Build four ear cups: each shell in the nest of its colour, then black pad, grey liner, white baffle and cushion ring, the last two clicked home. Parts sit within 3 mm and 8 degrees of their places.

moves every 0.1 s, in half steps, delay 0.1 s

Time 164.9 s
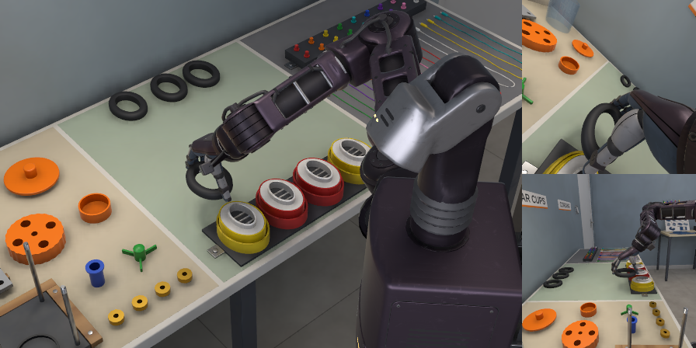C542 R477744511498600502437497578081t513486602i518591603m503591604r490586602l477585587e551682521

B469525499
B480517500
B492507500
hold
hold
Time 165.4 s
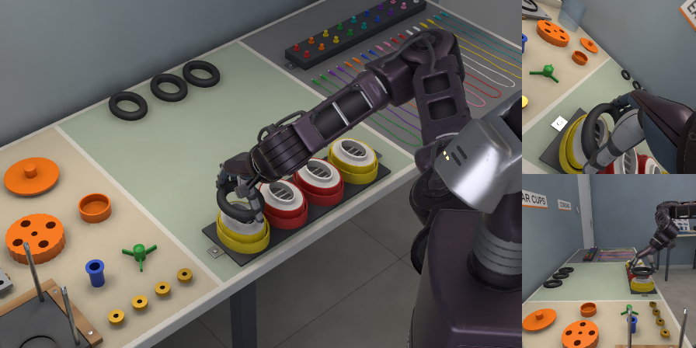C542 R487744502498600503438497578081t513486602i518591603m503591604r490586602l477585587e561682513

hold
hold
hold
hold
hold
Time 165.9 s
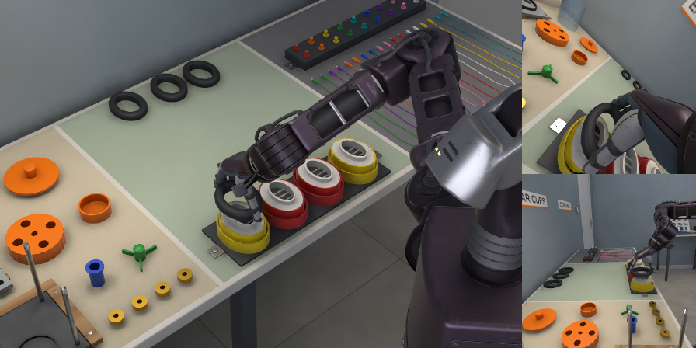C542 R486745503498600502438497578081t513486602i518591603m503591604r490586602l477585587e560682513

R503516495
R508530491500498500500
R508534491
R503528495t500507502i499493502l500500501
R500520497t500502501i500498501m500499500
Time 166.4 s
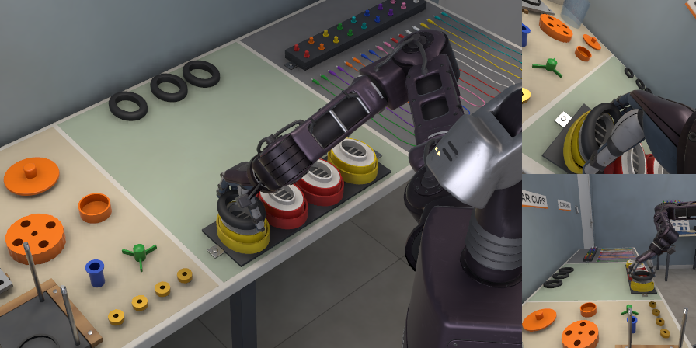C542 R487750502498600502437497577081t513486602i518591603m503591604r490586602l477585587e560683513

R500514497t500499499i500501499m500501499r500501500l500501499
Rt500497498i500503498m500504498r500504500l500503498
R500498500t500495497i500505497m500506497r500506499l500505497
R500488500499498498500i500505497m500504499r500504499l500503498
R500476500499496498500t500504502i500499500m500494503r500492500l500498502
